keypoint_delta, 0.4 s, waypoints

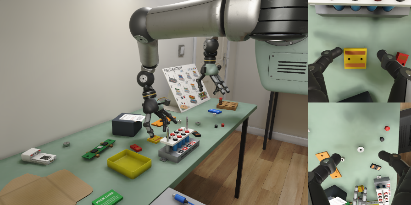R 283 252 1115, 0 100 0, 68 1 -73, 66, tips 0 -43 141, 23 103 129, 0 41 143, -23 103 129. L 14 373 865, 23 95 -22, -66 -1 -75, 63, tips 0 42 145, 23 -103 129, 0 -39 147, -23 -103 129. Base. Camera 428, 0 27 96, 100 1 0

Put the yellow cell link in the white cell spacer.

R499500499498500504504500497t500501500i500500500m500500500r500500500 L503507505513501504499500505t500500500i500500500m500500501r500500500 B500500500
